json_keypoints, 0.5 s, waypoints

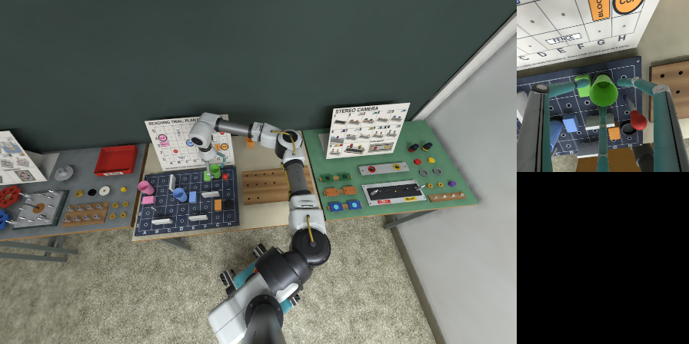R 614 -152 99, 0 0 -100, -94 -34 0, 64, tips 0 -38 199, 33 20 199, -34 20 199. Base. Head -36 62. Camera 67 -45 1030, 37 -27 -89, -59 -81 0
{"arm": {"points": [614.8, -152.7, 218.7, 654.0, -138.1, 98.6, 574.7, -166.7, 98.8], "thumb": [0.0, -38.2, 198.9], "index": [33.3, 19.6, 199.3], "middle": [-33.5, 19.7, 199.2]}, "base": [0.0, 0.0, 0.000], "head": [-0.631, 1.084]}

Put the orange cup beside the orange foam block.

{"arm": {"points": [595.2, -223.0, 277.9, 635.9, -207.9, 157.8, 553.7, -237.5, 158.1], "thumb": [0.0, -40.1, 198.9], "index": [35.1, 20.4, 199.4], "middle": [-34.2, 20.1, 199.3]}, "base": [0.0, -0.1, 0.000], "head": [-0.628, 1.084]}
